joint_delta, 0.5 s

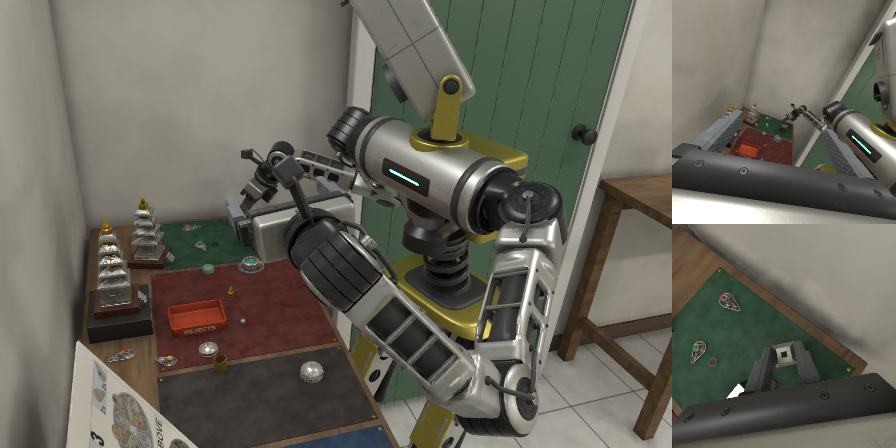R joints -47 14 68 119 -139 72 14, 107 -609 47, 29 -44 -85, -84 -55 0, 29. L joints 59 31 -20 92 -50 84 -35, 419 88 441, -25 -97 -7, -96 24 12, 110. Torso joints 422. Base. Camera 763 656 750, -54 -70 -46, -81 59 6

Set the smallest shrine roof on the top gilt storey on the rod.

R536641482573520635596491 B500500500
